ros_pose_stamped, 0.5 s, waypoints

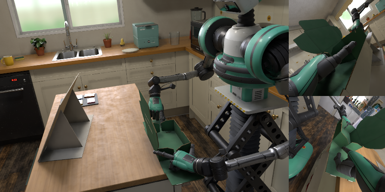R 330 -233 858, 1 2 -100, 20 98 2, 0, tips 38 83 86, 24 143 98, 5 40 64, -10 38 59, -21 38 54. L 362 126 839, 31 -47 -82, -54 63 -57, 0, tips 113 -57 55, 21 -43 63, 5 -46 60, -21 -145 98, -24 -37 54. Base. Camera 602 919 1516, -16 -91 -39, -98 20 -8
right_pose: {position: {x: 0.3303, y: -0.2329, z: 0.8576}, orientation: {x: 0.099, y: 0.995, z: 0.010, w: 0.004}}
right_gripper: {position: 0.0000}
right_thumb: {thumb_x: 0.0380, thumb_y: 0.0831, thumb_z: 0.0863}
right_index: {index_x: 0.0239, index_y: 0.1428, index_z: 0.0981}
right_middle: {middle_x: 0.0051, middle_y: 0.0397, middle_z: 0.0642}
right_ring: {ring_x: -0.0100, ring_y: 0.0380, ring_z: 0.0585}
right_little: {little_x: -0.0209, little_y: 0.0377, little_z: 0.0542}
left_pose: {position: {x: 0.3620, y: 0.1261, z: 0.8391}, orientation: {x: -0.321, y: 0.899, z: -0.289, w: 0.072}}
left_gripper: {position: 0.0000}
left_thumb: {thumb_x: 0.1131, thumb_y: -0.0567, thumb_z: 0.0555}
left_index: {index_x: 0.0207, index_y: -0.0430, index_z: 0.0626}
left_middle: {middle_x: 0.0047, middle_y: -0.0457, middle_z: 0.0598}
left_ring: {ring_x: -0.0207, ring_y: -0.1447, ring_z: 0.0976}
left_little: {little_x: -0.0236, little_y: -0.0370, little_z: 0.0545}
base: {forward: 0.0000, left: 0.0000, turn_left: 0.000}

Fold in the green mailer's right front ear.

right_pose: {position: {x: 0.3492, y: -0.1715, z: 0.8596}, orientation: {x: -0.050, y: 0.999, z: 0.001, w: 0.004}}
right_thumb: {thumb_x: 0.0379, thumb_y: 0.0830, thumb_z: 0.0863}
right_index: {index_x: 0.0344, index_y: 0.1478, index_z: 0.0907}
right_middle: {middle_x: 0.0051, middle_y: 0.0393, middle_z: 0.0647}
right_ring: {ring_x: -0.0100, ring_y: 0.0374, ring_z: 0.0591}
right_little: {little_x: -0.0203, little_y: 0.0376, little_z: 0.0545}
left_pose: {position: {x: 0.3604, y: 0.1262, z: 0.8289}, orientation: {x: -0.321, y: 0.898, z: -0.291, w: 0.071}}
left_thumb: {thumb_x: 0.1105, thumb_y: -0.0598, thumb_z: 0.0579}
left_index: {index_x: 0.0208, index_y: -0.0419, index_z: 0.0638}
left_middle: {middle_x: 0.0049, middle_y: -0.0436, middle_z: 0.0608}
left_ring: {ring_x: -0.0162, ring_y: -0.1442, ring_z: 0.0986}
left_little: {little_x: -0.0235, little_y: -0.0377, little_z: 0.0550}
base: {forward: 0.0004, left: 0.0000, turn_left: 0.000}
